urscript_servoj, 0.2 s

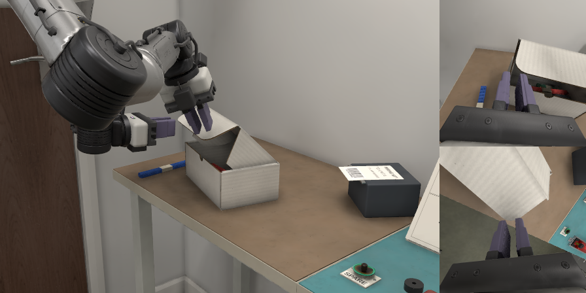R joints 46 36 -86 129 29 -82 2, 355 -72 188, 33 19 -92, 94 -5 33, 13. L joints -14 6 -60 98 -94 -98 94, 254 70 136, 78 62 -8, 62 -78 -1, 13. Torso joints 491. Base. Camera 497 -1054 480, -10 94 -32, 99 11 0
servoj([0.8065, 0.6355, -1.5079, 2.2441, 0.5069, -1.4340, 0.0281]) # right
rq_move(220) # right
servoj([-0.2474, 0.1011, -1.0456, 1.7157, -1.6482, -1.7189, 1.6394]) # left
rq_move(220) # left
set_torso([0.491])
set_base([0.000, 0.000, 0.0000])

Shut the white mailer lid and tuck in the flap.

servoj([0.7183, 0.7078, -1.4914, 2.2804, 0.3816, -1.3711, 0.1716]) # right
rq_move(255) # right
servoj([-0.2468, 0.1004, -1.0452, 1.7105, -1.6477, -1.7192, 1.6437]) # left
set_torso([0.492])
set_base([0.000, 0.000, -0.0003])
